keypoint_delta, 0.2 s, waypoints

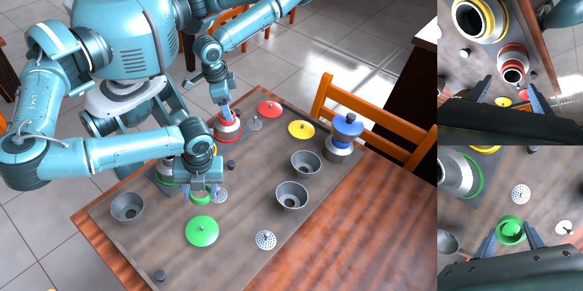R -46 686 437, 0 100 -1, 100 0 1, 54. L 29 663 723, 28 96 1, -1 -1 100, 75. Base. Camera 793, 0 76 65, 100 0 0

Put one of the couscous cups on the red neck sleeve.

R471483541508499502489500501 L528490482493502526494503472 B500500500
